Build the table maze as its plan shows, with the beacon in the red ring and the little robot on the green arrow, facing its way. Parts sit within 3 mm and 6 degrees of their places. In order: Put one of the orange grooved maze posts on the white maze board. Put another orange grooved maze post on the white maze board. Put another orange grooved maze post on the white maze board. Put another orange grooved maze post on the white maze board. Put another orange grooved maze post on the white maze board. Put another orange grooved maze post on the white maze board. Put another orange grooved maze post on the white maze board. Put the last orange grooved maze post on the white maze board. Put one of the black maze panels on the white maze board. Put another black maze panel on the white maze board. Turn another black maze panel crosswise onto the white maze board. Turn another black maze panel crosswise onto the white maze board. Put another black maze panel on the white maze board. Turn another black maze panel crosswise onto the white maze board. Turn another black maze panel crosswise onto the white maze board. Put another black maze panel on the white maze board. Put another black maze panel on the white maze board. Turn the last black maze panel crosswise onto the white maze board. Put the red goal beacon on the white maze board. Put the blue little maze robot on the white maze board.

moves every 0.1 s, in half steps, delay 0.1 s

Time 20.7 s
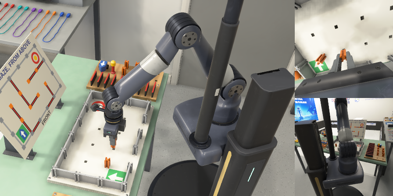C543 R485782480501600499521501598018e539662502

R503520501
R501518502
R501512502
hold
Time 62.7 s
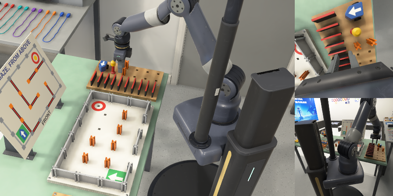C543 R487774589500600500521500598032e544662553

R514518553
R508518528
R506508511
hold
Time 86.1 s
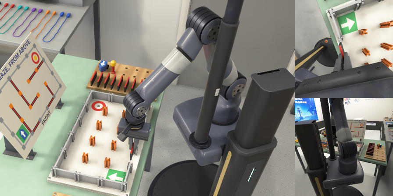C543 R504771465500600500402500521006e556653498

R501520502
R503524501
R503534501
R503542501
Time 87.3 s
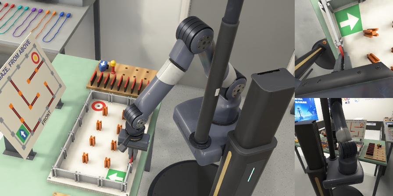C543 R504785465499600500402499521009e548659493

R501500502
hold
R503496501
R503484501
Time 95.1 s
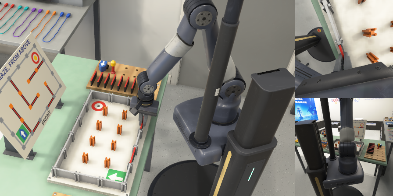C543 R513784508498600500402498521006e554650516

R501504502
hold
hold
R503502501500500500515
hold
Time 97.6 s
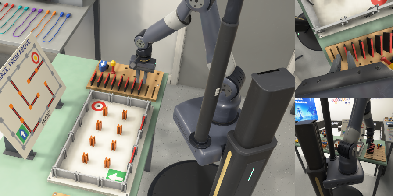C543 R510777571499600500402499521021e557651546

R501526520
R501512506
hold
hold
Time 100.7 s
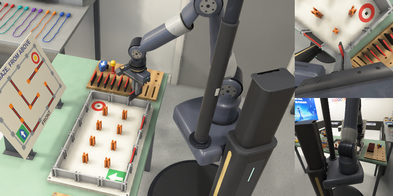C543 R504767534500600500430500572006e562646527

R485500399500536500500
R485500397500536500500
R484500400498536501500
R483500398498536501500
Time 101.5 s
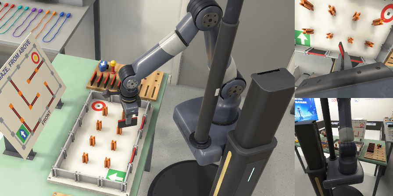C543 R497767489500600500478500597006e556650509

R483500398498538501500
R484500400498536501500
R485502402498534501500
R484506409498532501500
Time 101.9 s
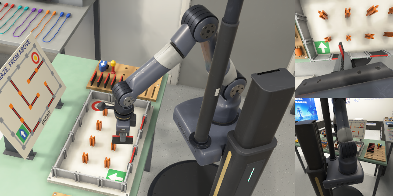C543 R493767470499600500502500600006e553653502

R489514431498528501500
R494520458498520501500
R498514483498510501500
hold
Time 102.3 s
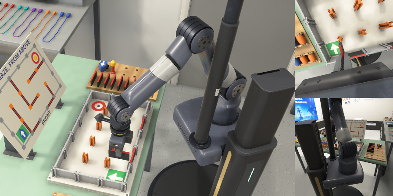C543 R491770457499600500520500598006e549659493

R501500502
hold
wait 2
R503506501
R501514502
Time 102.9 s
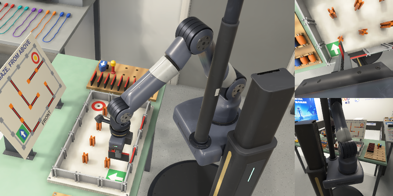C543 R491771456499600499520501598006e548659493

R501518502
R502522504
R504534503
R503542501
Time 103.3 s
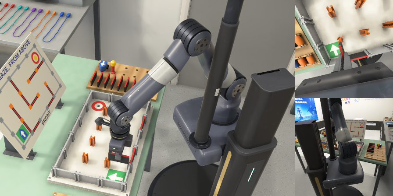C543 R491775456499600499520501598006e546661492

R501542502
R501534502
R501522502
R503512501
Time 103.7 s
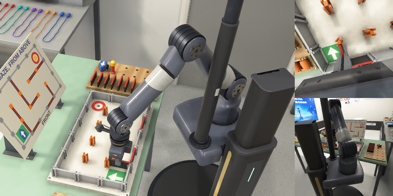C543 R491784457499600500520501598006e542665489

hold
R501502502
R501502502
R501502502500500500500
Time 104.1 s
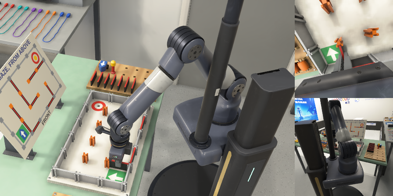C543 R491785456499600499520501598006e542666489

R501502502500500500515
hold
hold
hold
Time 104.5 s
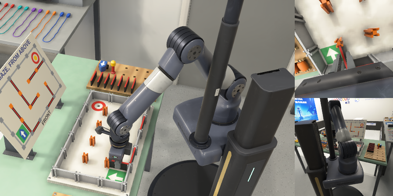C543 R491785456499600499520501598021e542666489

R501496502
R501484502
R501470502
R503454505500496500500
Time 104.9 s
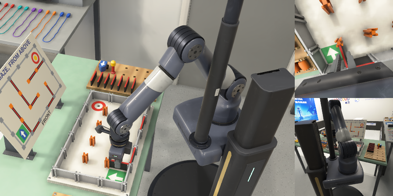C543 R491783457499600499520501598021e542665489

R503444514500490500500
R506450542500480500500
R509464572500472500500
R510480592500466500500
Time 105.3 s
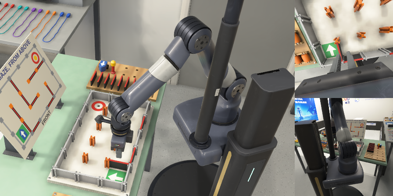C543 R492772465499600499506501600021e548658497

R511492598502464499500
R511498598502466499500
R511500598500466500500
R510500601500464500500
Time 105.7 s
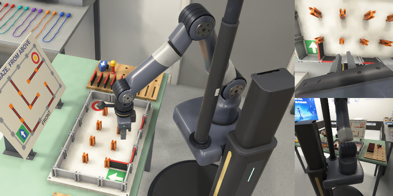C543 R494771484500600499483501599021e550654505

R512500600502464499500
R511498598502464499500
R512498600500464500500
R511498598500466500500
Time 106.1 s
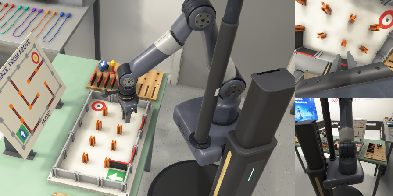C543 R496771508500600499454501589021e553650517

R511500598503466501500
R510500596503464501500
R511498598500464500500
R511498598500464500500
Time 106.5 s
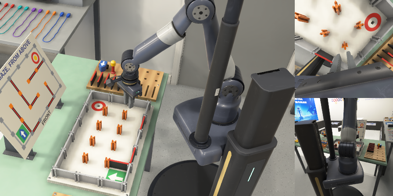C543 R498772530500600499433500574021e554650526

R511500598503464501500
R511500598503464501500
R511500598500466500500
R509500599500466500500
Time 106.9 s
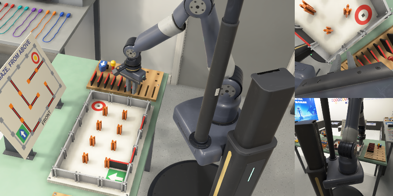C543 R500772551500600499415500553021e555650536

R508504597503464501500
R510516592503464501500
R510526583501466502500
R507536557500474500500
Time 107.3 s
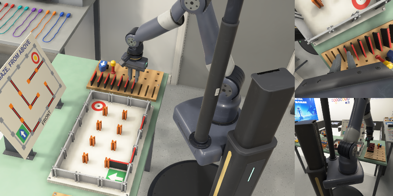C543 R502775572499600500404499529021e553654546

R504536529502482499500
R503524510503490501500
hold
R502500499500500500500
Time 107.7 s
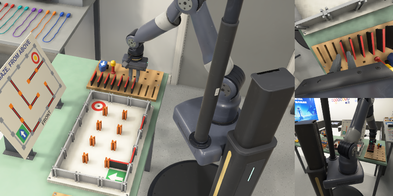C543 R502780576499600500402499521021e550656549

R502498499
hold
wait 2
R502520499
R502538499
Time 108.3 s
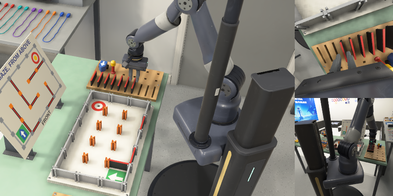C543 R502781576499600500402499521021e549657550

R502538499
R503524501
R503512501
hold
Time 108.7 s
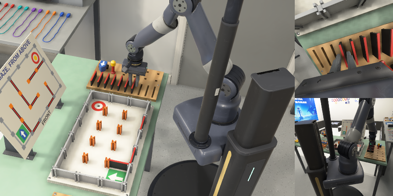C543 R502788576500600500402500521021e546660551

hold
R502498499500500500480
hold
hold
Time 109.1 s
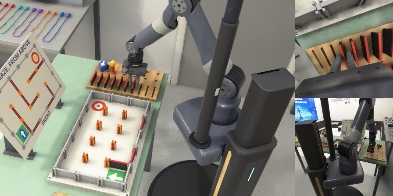C543 R502788576500600500402500521013e545661552

hold
hold
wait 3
R502480499
R502460499500502500500
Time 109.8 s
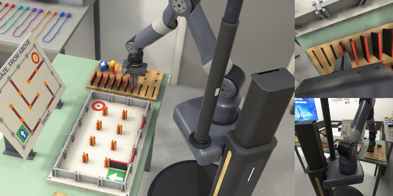C543 R502788576500600500402500521006e546660551

R503450496500514500500
R503450492500528500500
R503452485500534500500
R504458478500534500500
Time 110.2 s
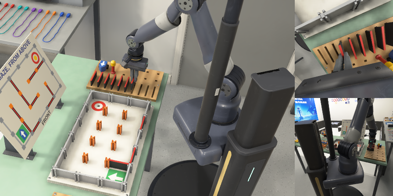C543 R502778574500600500406500534006e552654547

R504464469500534500500
R503468462500534500500
R503474458500534500500
R504480455498536501500
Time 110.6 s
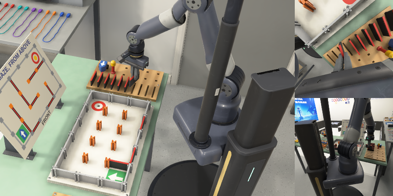C543 R502771568500600500416499555006e556651543

R504484452498536501500
R504488452500534500500
R505492450499534498500
R503494451500534500500
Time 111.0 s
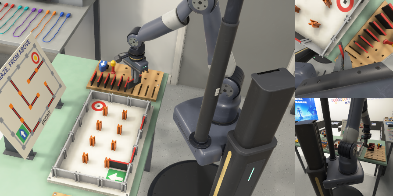C543 R503767557500600500436499577006e560648536

R503496451498534501500
R503498451498534501500
R503498451500536500500
R505498450500536500500
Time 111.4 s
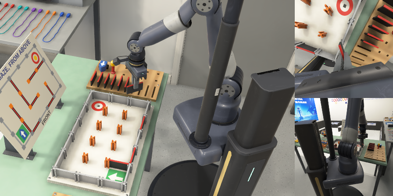C543 R503767546499600500459500591006e561647531

R505498450498534501500
R504500452498534501500
R504500452500536500500
R503500451500536500500
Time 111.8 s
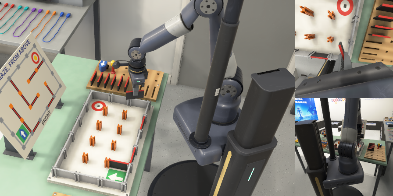C543 R504767536499600500481500598006e562646528

R503500451498534501500
R504504452498534501500
R505514461500532500500
R503522471500528500500
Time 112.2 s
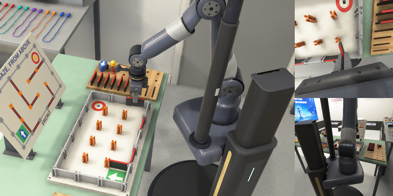C543 R504768524499600500511500599006e561646523

R502514486498516501500
R503504496
hold
hold
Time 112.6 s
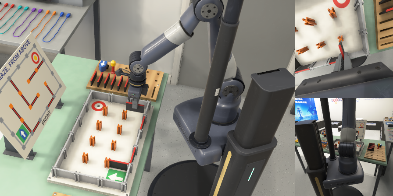C543 R505770521499600500520501598006e560647523

R501506502502500499500
R501516502
R500520500
R503522501
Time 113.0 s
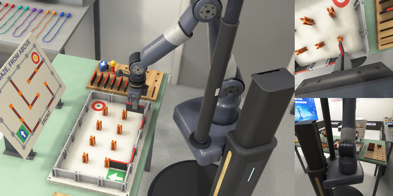C543 R504772521500600500521500598006e558648522

R503532501
R501544502
R501542502
R503532501
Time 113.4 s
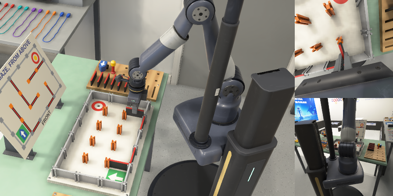C543 R504781522500600500520500598006e550652522

R503520501
R502514499
hold
hold
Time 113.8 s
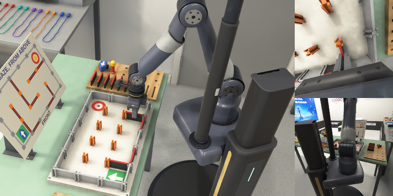C543 R504785522499600500520500598006e548653522

R503504501500500500515
hold
hold
hold
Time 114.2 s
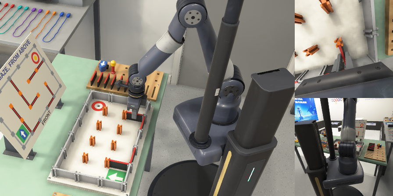C543 R504786522500600501520500598021e547654522

R501494502
R500482500
R500470500
R502458504500494500500
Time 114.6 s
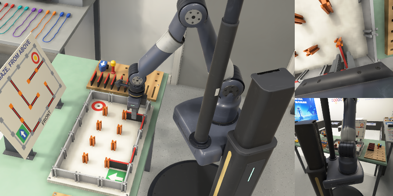C543 R504784522499600501520500598021e549653522

R501452511500486500500
R496462527500474500500
R494480539500466500500
R493490547500464500500
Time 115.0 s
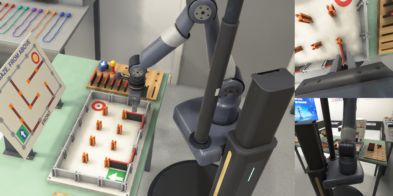C543 R504775526499600500506500600021e556649525

R494496548500464500500
R492498549500464500500
R492500549500464500500
R492500549500464500500
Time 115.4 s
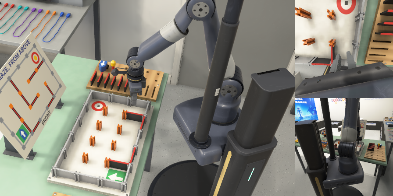C543 R502774536499600500479500598021e555650529

R494498548500464500500
R492498549500464500500
R494500548500464500500
R493500547500464500500
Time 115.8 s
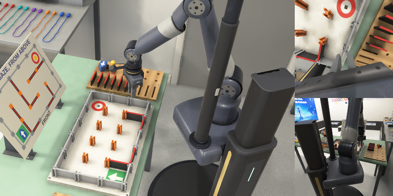C543 R500774545500600500456500590021e554651533

R493498547503464501500
R492498549503462501500
R492500549500462500500
R492500549500464500500
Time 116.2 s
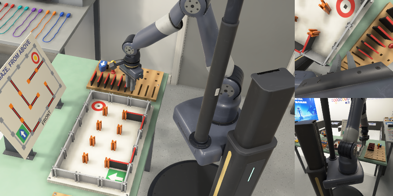C543 R498774557500600500430500572021e551653539

R494498548500464500500
R494500548500464500500
R492504549501464502500
R493508547501464502500
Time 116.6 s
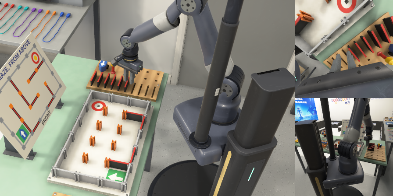C543 R496774568500600500413500550021e550655545

R494514544500464500500
R494522532500466500500
R498528522501470502500
R501518511503482501500
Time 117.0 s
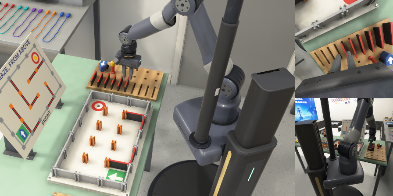C543 R494778576500600499404500528021e547658549

hold
hold
hold
R502500499
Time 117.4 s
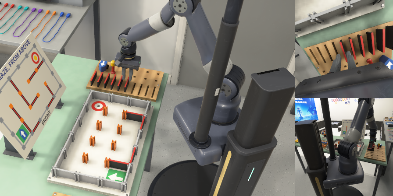C543 R494780577500600500402500520021e545660550

hold
hold
R502500499
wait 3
R502518499
R502538499
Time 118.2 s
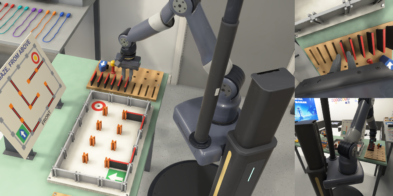C543 R494782577499600501402499521021e545660550

R502538499
R503524501
R504512500
hold
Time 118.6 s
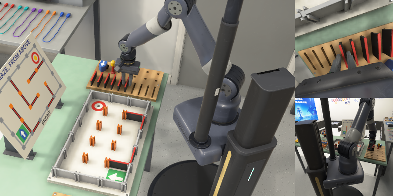C543 R494788577500600500402500520021e541664552

hold
R502498499498500501480
hold
R500498500500500500500
